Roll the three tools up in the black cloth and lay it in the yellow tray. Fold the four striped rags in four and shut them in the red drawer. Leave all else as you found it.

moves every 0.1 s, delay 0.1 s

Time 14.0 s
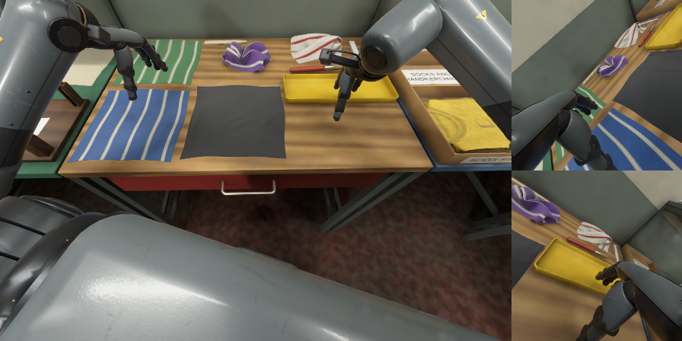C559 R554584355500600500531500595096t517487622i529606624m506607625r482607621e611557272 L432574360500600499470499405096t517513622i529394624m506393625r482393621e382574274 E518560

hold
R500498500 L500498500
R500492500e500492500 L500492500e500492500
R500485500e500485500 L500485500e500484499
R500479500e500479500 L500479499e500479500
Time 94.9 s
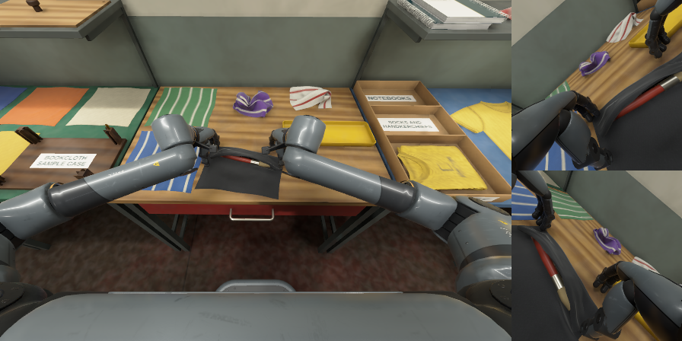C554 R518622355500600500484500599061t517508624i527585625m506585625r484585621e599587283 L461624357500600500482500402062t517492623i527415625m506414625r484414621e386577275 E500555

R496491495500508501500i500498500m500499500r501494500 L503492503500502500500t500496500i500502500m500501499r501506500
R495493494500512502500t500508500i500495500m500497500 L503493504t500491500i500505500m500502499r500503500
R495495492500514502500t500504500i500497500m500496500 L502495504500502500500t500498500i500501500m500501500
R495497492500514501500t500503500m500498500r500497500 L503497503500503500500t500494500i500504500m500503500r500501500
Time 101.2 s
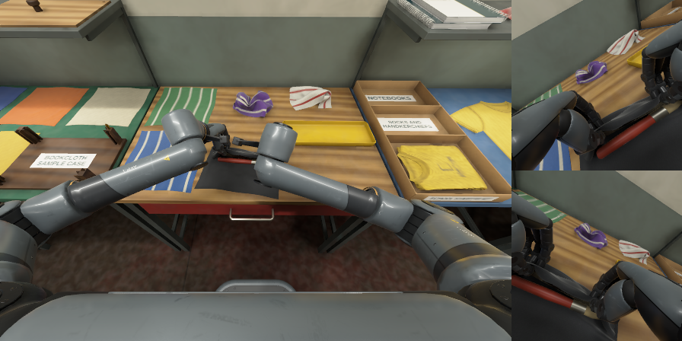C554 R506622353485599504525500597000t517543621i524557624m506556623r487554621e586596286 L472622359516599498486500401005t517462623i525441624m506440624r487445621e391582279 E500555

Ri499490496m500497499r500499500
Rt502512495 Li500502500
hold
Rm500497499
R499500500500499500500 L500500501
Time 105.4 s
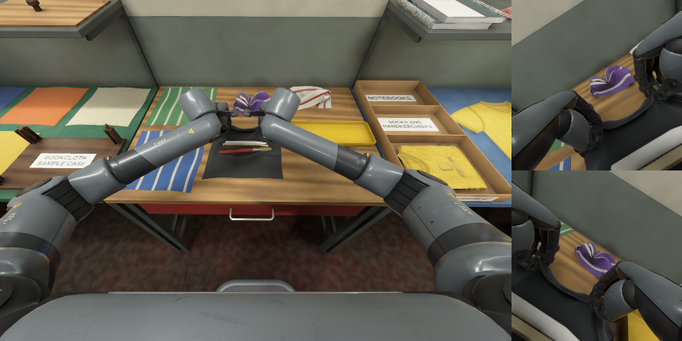C554 R506622387487599507500493600000t517543621i524557624m506555624r487552621e580586298 L472622387514599507500507400000t517457622i524443624m506445623r487448621e404583292 E500555

R500506504497500500500 L500506503497500500500
R500506502497500500500 L501506503497500500500
R501505501 L500505502
R500503501499500500500 L500503501499500500500
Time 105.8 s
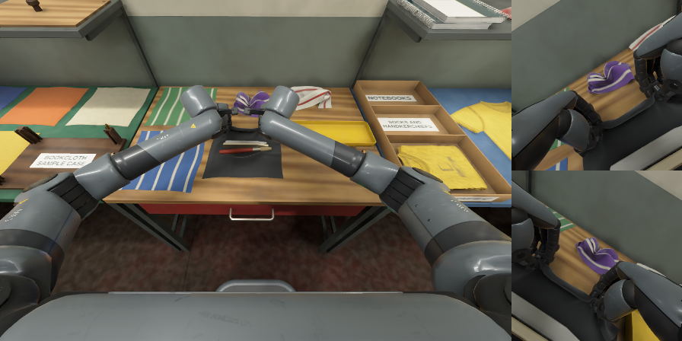C554 R506624388486599501500499600000t517543621i524557624m506555624r487552621e578586299 L472625388514599501500501400000t517457622i524443624m506445623r487448621e406582294 E500555

hold
R500500500 L500500500
hold
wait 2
R500500501t501511496i499491497r500501500 L500500501t502489496i499509497m500503499
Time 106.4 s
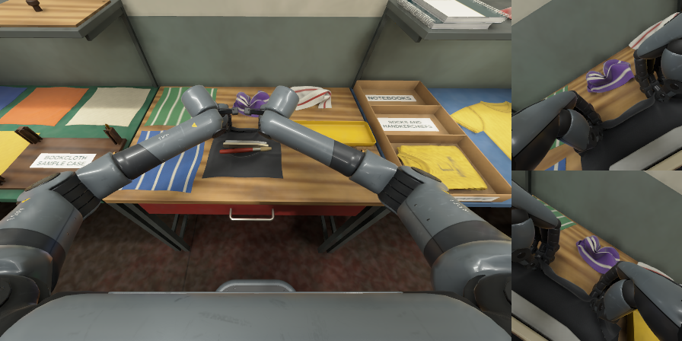C554 R506625388486599500500500600000t517543621i524557624m506555624r487552621e578586299 L472625388514599500500500400000t517457622i524443624m506445623r487448621e407583294 E500555

R500500502t501502499i500496499m500501500r500504500 L500500502t501498499i500504498m500499500r500496500
R500500502t500494502i500501500m500503501r499507500 L500500502t500506502i500499500m500497501r499493500
R500500502t500491502i500503500m500505501r499507500 L500500502t500509502i500497500m500495501r499493500
R500500503t500489502i500505501m500507501r499506500 L500500502t500512502i500495501m500494501r499494500
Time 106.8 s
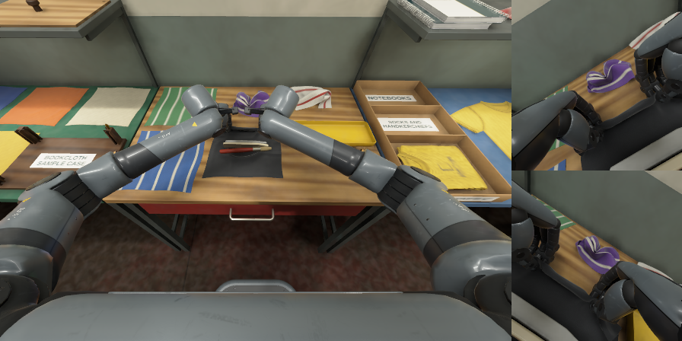C554 R507625389486599500501500600000t517540623i524557624m506556624r487557621e577585300 L472626389514599500500500400000t517460623i524443624m506443624r487443621e407582294 E500555

Rt500494501i500503501m500505501r500503500 L500500502t500506501i500497501m500497501r500497500
R500501502t500495500i500504500m500507501r500504500 L500500503t500505500i500496500m500496500r500496500
R500501503t500498500i500502500r500502500 L500500503t500501500i500498500m500498500r500498500
R500501503t500496500i500504500m500508501r500504500 L500501502t500504500i500496500m500495500r500496500
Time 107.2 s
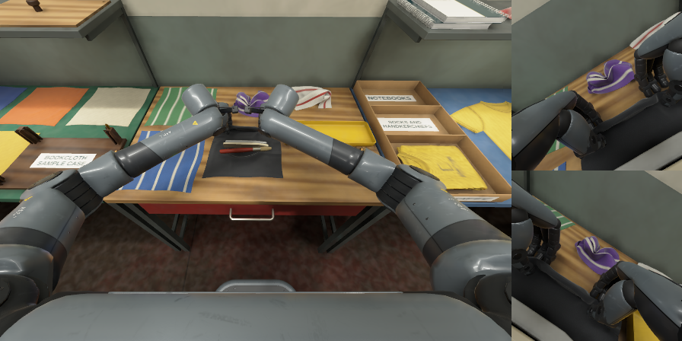C554 R506625390486599501500500600015t517531624i525562625m506563624r486562621e577585300 L472626390514599500500500400015t517469624i525438625m506438625r486438621e408582295 E500555

R500501502t500498500i500502500r500502500 L500500502t500502500i500498500m500498500r500498500
R500501502t500495500i500504500m500509501r500505500 L500500503t500505500i500496500m500494500r500495500
R500501503t500498500i500502500m500506501r500502500 L500500503t500502500i500498500m500497500r500498500
R500501503t500495500i500505500m500508501r500504500 L500500503t500504500i500496500m500495500r500495500
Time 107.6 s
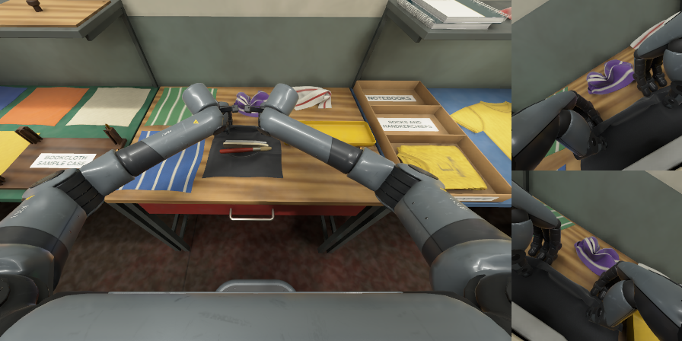C554 R506625391486599501500499600024t517527624i525566625m506569624r486567621e576585301 L472626391514599500500500400023t517473624i525434625m506433624r486434621e408582296 E500555

R500501503t500497500i500503500m500505501 L500500503t500502500i500498500m500499500r500498500
Rt500495500i500505500m500507501r500505500 L500501502t500505500i500495500m500496500r500495500
R500502502t500497500i500502500m500504500r500503500 L500501502t500502500i500498500m500499500r500499500
R500502503t500496500i500504500m500506500r500504500 L500500502t500505500i500495500m500494501r500495500
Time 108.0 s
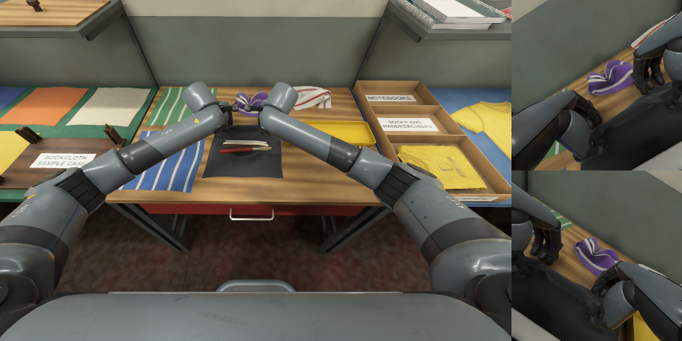C554 R506625392486599501501499600033t517523624i526571625m506574625r485571621e576585301 L472626392514599500500500400030t516477624i526430625m506430624r485429621e409582296 E500555

R500502503499500500500 L500500503t500502500i500499500m500497501r500499500
R500501502t500495500i500504500m500507501r500504500 L500501503t500505500i500495500m500493500r500495500
R500501502i500503500 L500501502
Lm500494500
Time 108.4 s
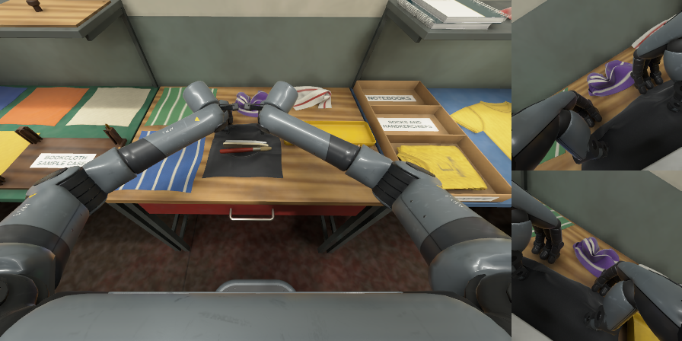C554 R506625393486599500501500600042t517518624i526575625m506579624r485575621e575584302 L472626393514599500500500400039t516481624i526425625m506425624r485425621e409582297 E500555

R500502501t500499500m500503501
Rm500502501
Rm500501501 Lm500499500
Rm500500501
R500500500 L500499501m500501500
R500499500t500501500i500499500m500499501r500499500 L500497501499500501500i500501500
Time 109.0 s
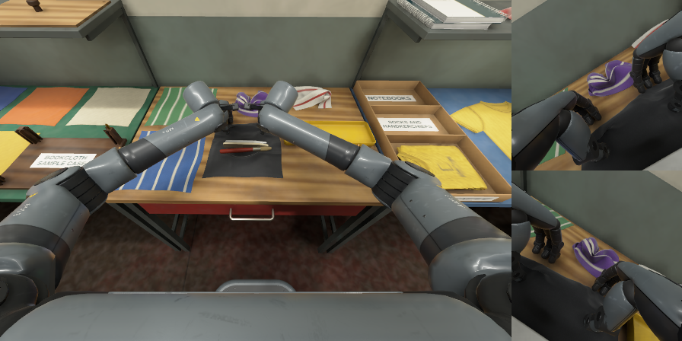C554 R506625394486599500501500600044t517517624i526576625m506579624r485576621e575584302 L472626393514599500500500400044t516483624i526424625m506421624r485423621e410582297 E500555

R500497500500500499500t500504500i500497500m500499500r500495500 L500494500m500503500
R501494500500500498500t501509499i500494499m500498499 L500492499500500502500t500498500i500502500r500502500e497493502
R501492501500500498500t501515497i499491498m500495498r500496500 L499490498t501497499m500500501
R501493502500500498500t500501500i500498500m500498500 L498491498500500502500t501492499i500505499m500501500r500504500
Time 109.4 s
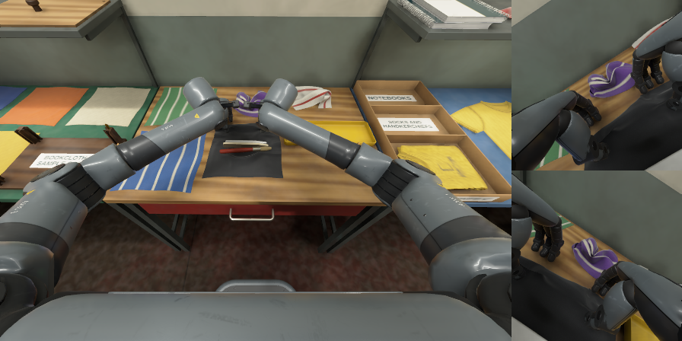C554 R507623394488599500501500600035t517523623i526572624m506577624r485572621e574583302 L472623393512599500500500400041t516482624i526425625m506424624r485424621e409580298 E500555

R503496503t499497501i500501501m500496501 L498495497t500497500i500503500m500504500
R503499504500500499500t499498501i500499501m500496501r500497500 L498498496500500501500t500497500i500503500m500502500r500505500
R504500506500500499500m500495500 L498500495t500501500m500502500r500502500
R503500506t500504500i500495500m500495500r500495500 L498500495500500501500t500497500i500505500m500505500r500505500
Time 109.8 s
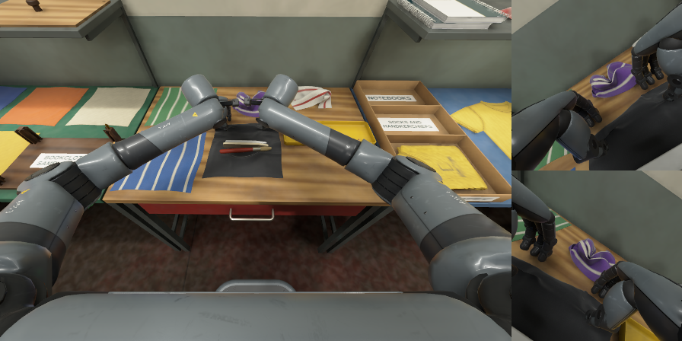C554 R508622395490600500501500600030t517524623i526569625m506572625r485569621e574582303 L471621392510599500500500400033t517477623i526429625m506426625r485429621e408579297 E500555

R503499506500500499500t500504500m500495500 L498500495
R503499506m500495500 L498501496m500505500
R503501504t500503499i500497499m500499499 L499503497500500501500m500501500
R501502502t500500501i500499500m500498500 L500506498t500493499i500505499m500502499
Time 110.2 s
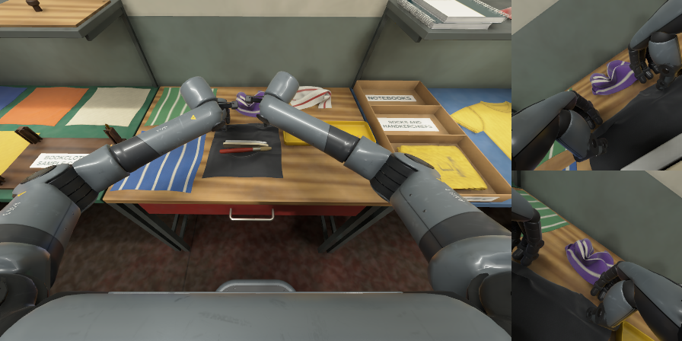C554 R510622398491600500501500600021t517529623i525565625m506566625r486565621e573581304 L470621390509600500500500400026t517474623i525433625m506432625r486433621e407579296 E500555

R500502501t500503500i500497500 L501509499500500501500t500501500i500501500m500501500
R500502500t501509498i500494499m500497500 L500509500500500501500t500495499i500504499m500503499r501506500
R501502500t500499500i500501500m500499500 L500507500500500501500t500501501i500498501m500501501r500501500
Re502497501 L500505500t500497500i500502500m500501500r500504500
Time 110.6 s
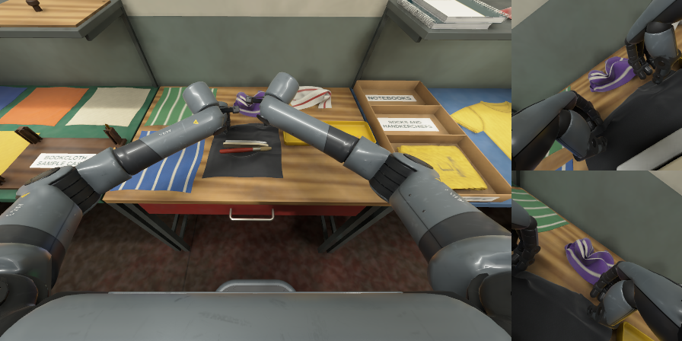C554 R509623398491600500501500600011t517534622i525560624m506564624r486565621e573581304 L470625389507600500500500400019t517471623i525437624m506434624r486436621e407580296 E500555

Rm500501500 Lt500502501i500497501r500497500
R500500500t500498500 Li500498500
hold
hold
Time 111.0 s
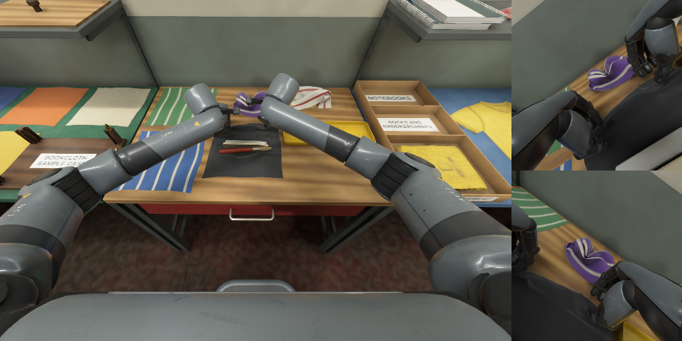C554 R510623398491600500501500600019t517529623i525564625m506565624r486565621e573580304 L470626390507600500500500400021t517472624i525434625m506434624r486434621e407581296 E500555

hold
L500500501t500503500i500498500m500498500r500498500
L500500502t500504500m500497500
L500500502t500506500i500496500m500496501r500496500
L501501502i500498500m500498500r500498500
L501501502t500506499i500496500m500496500r500496500
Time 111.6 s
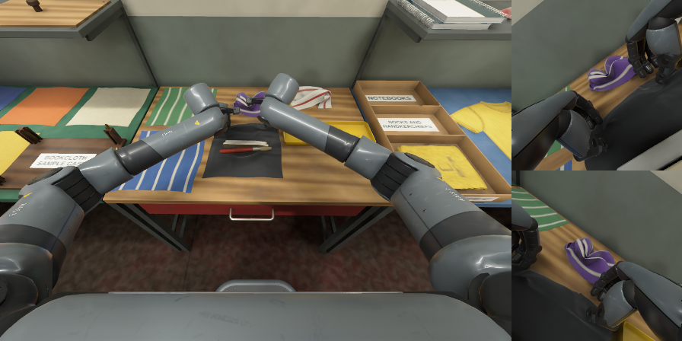C554 R510623398491600500501500600019t517529623i525564625m506565624r486565621e573580304 L470626390507600500500500400028t517476624i525432625m506431624r485431621e408581296 E500555

L500501502t500503500i500498500r500498500
L500501503t500505500i500496500m500493501r500496500
L500500503t500504500i500497500m500493501r500497500
L500501502t500506500i500496500m500491501r500496500
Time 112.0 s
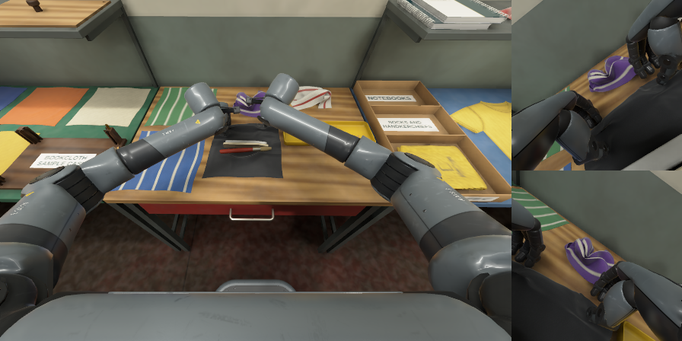C554 R510623398491600500501500600019t517529623i525565625m506565624r486565621e573580304 L471626391507600500500500400037t517481623i526428625m506428624r485427621e409581297 E500555

L499501502t500502500
L499501503t500502500i500496500m500491500r500496500
L500501503i500496500
L500501503t500502500i500496500m500492500r500496500
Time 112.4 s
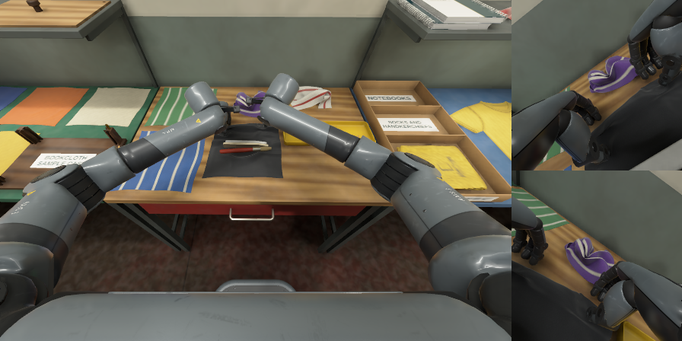C554 R510623398491600500501500600019t517529623i525565625m506565624r486565621e573580305 L470626392507600500500500400047t517485623i526424625m506421624r485423621e409581297 E500555

L500501502
L500501501t500502500
Li500499500m500499501
Lm500500501
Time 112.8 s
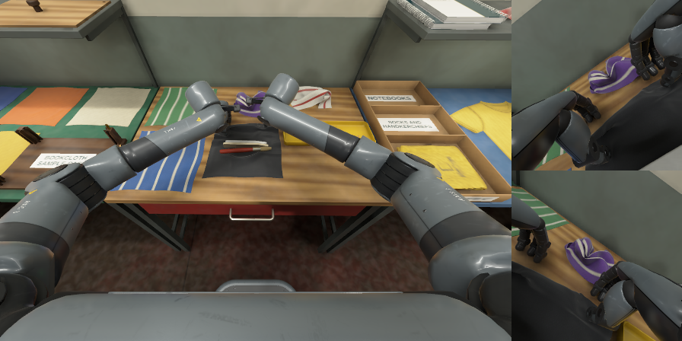C554 R510623398491600500501500600019t517529623i525565625m506565624r486565621e573580304 L470626393507600500500500400054t517488623i527419625m506415624r484419621e410580298 E500555

Lm500501501
Lm500502501
L500500500m500502501
L500499500t500499500m500502500
L500497500t500497500i500501500m500501500r500503500
L500494500t501493500i500504500m500502499r500504500
L500492500t501487499i499508499m500503499
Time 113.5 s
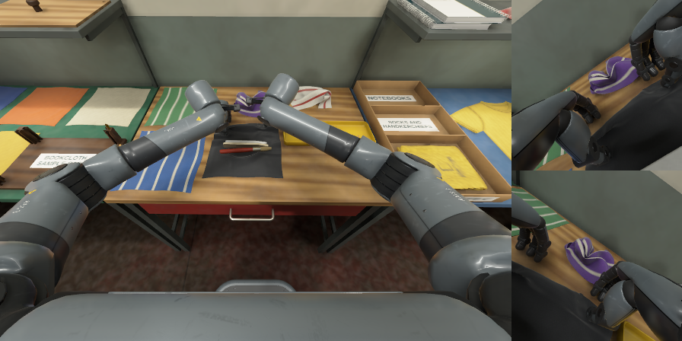C554 R510623398491600500501500600019t517529623i525564625m506565624r486565621e573580304 L470625393507600500500500400052t517487623i527419625m506417625r484420621e410580298 E500555

L500493500t501482497i499511498m500506499r500499500
L500496500t500505500i500497500m500503500
Lt499511501
hold
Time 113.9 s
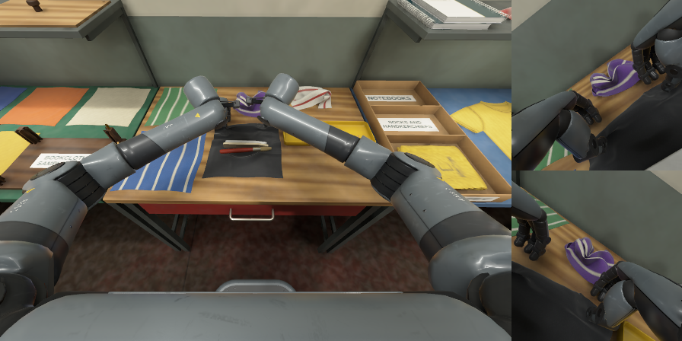C554 R510623398491600500501500600019t517529623i525565625m506565624r486565621e573580304 L470623393507600500500500400033t518474622i526428624m506421624r485421621e409579298 E500555

Lt500502500i500501500m500502500r500502500
Lt500499500
L500499500t500496500i500505500m500504500r500505500
Li500501500m500500501
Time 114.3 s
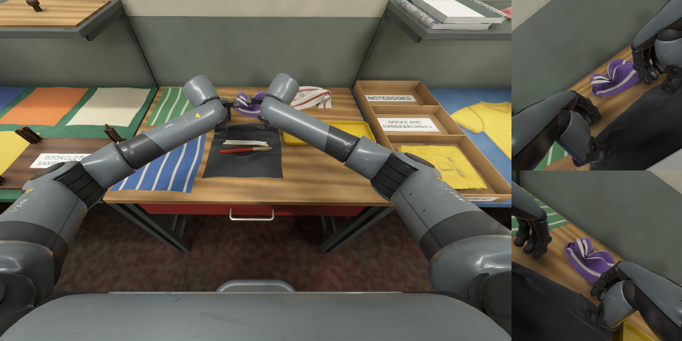C554 R510623398491600500501500600019t517529623i525565625m506565624r486565621e573580304 L470623393507600500500500400045t517484623i526423624m506423624r485422621e409579298 E500555

Lt501491499i500504500m500501500
Lt500500501i500501500
Lt500494499i500505499m500503499
Lt500502500i500500501m500502500
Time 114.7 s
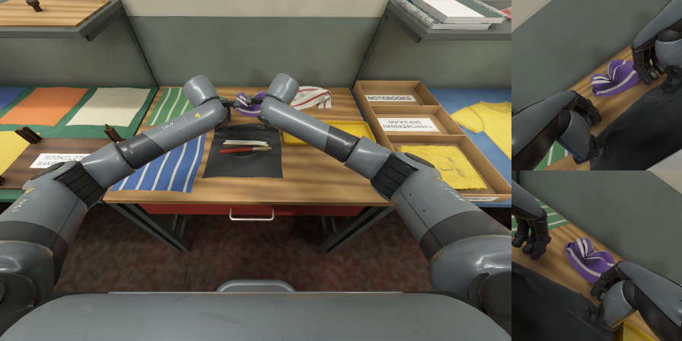C554 R510623398491600500501500600019t517529623i525565625m506565624r486565621e573580304 L470623393507600500500500400036t517478623i526427624m506425624r485426621e409579298 E500555

Lt500499500i500499500m500500501r500503500
Lt500495500i500503500m500501500
Lt500501500i500501500m500501500
Lt500495499i500505499m500503499
Lt500500501i500501500m500502500r500503500
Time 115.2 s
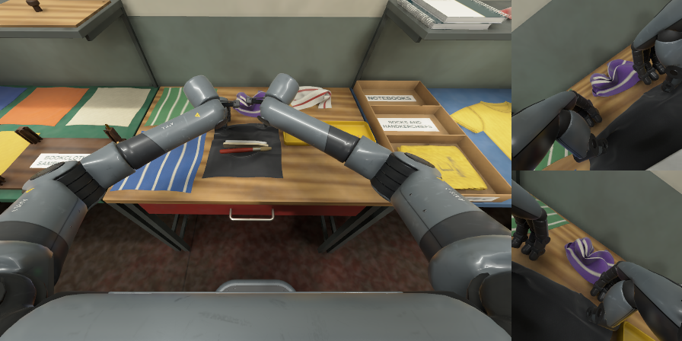C554 R510623398491600500501500600019t517529623i525565625m506565624r486565621e573580304 L470623393507600500500500400031t517475623i526429624m506426624r485429621e409579298 E500555

Li500502500m500504500
L500500501t500501500i500499500m500500501
Lt500492498i500504499m500502499
Lt500498500i500501500m500502500r500503500
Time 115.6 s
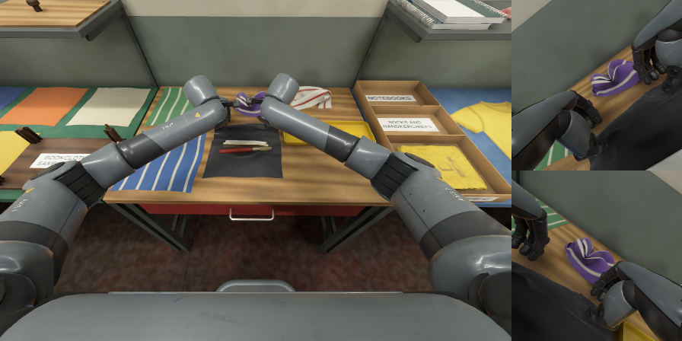C554 R510623398491600500501500600019t517529623i525565625m506565624r486565621e573580304 L470623393507600500500500400028t517475624i526431624m506429624r486432621e409579298 E500555

Lt500499501i500502501m500505501
Li500501501m500504501
Lt500495499i500502500m500501500
R500501499 L500502500t500499500m500501500
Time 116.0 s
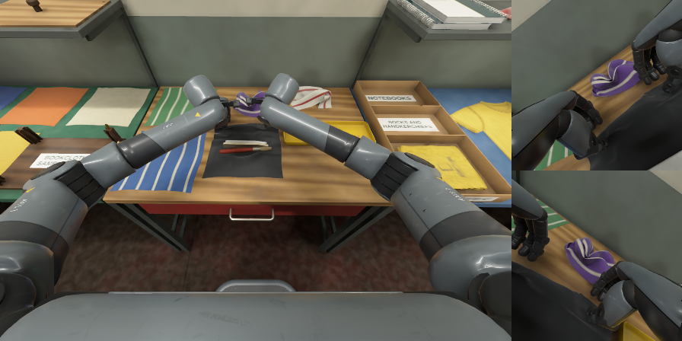C554 R510623398491600500501500600019t517529623i525565625m506565624r486565621e573580304 L470623394507600500500500400022t517472624i525433625m506433625r486434621e410579298 E500555

R500503499500500499500 L500505500t500501500m500501500
R500505499 L500507500
R499505500 L500507500
R500505499500500499500 L500506499
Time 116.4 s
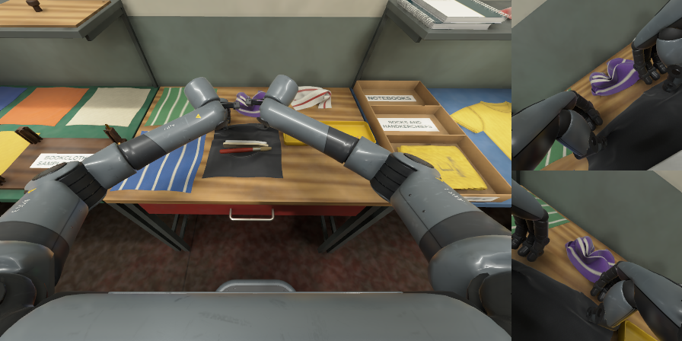C554 R510625398492600500501500600019t517529623i525565625m506565624r486565621e573581304 L470624394507600500500500400020t517471624i525434624m506435625r486434621e410580298 E500555

R500504499 L500504499
L500503500
hold
hold
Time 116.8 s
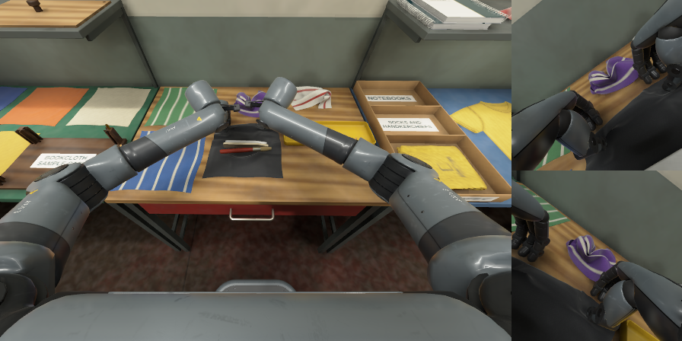C554 R510626398493600500501500600019t517529623i525565625m506565624r486565621e572581304 L470626394507600500500500400021t517472624i525434624m506435625r486434621e410581298 E500555

Rt500502500i500498500m500498500r500498500 L500502499t500498500i500502500m500501500r500502500
R500503499t500503499m500499500r501494500 Lt500496499i500501500r500505500
R500503498t501509498i500495499m500498500 L500502499t501490498i500504499m500503499r500505500
Rt501511497i500494498m500497499 Lt501488497i500505499m500504499r500504500
R501502498t501514496i499492497m500496499 L500502499t501486496i499508498m500505499
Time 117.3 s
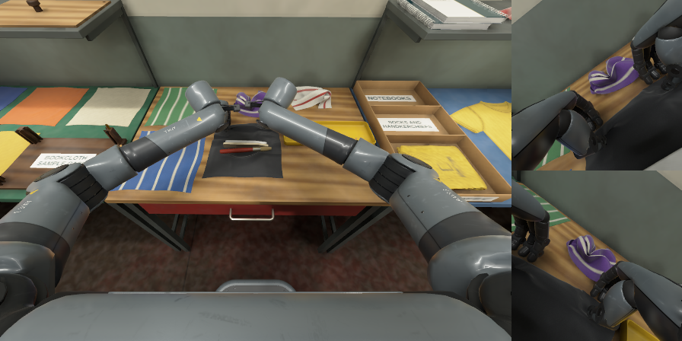C554 R509626398493600501501499600014t517533622i525562624m506564624r486560621e573581304 L470626394507600500500500400015t517467623i525436624m506436624r486439621e410581298 E500555

R501502497t501512496i499493498m500496499r500499500 Lt501487496i499508498m500505499r500502500
Rm500497499r500498500 L500501499t501491497m500504499r500502500
R500501499t500503500i500498500m500498500 Lt501493497i500506498m500504499r500503500
R500501499t501504499i500496499m500498500r500498500 L500500499t501492497
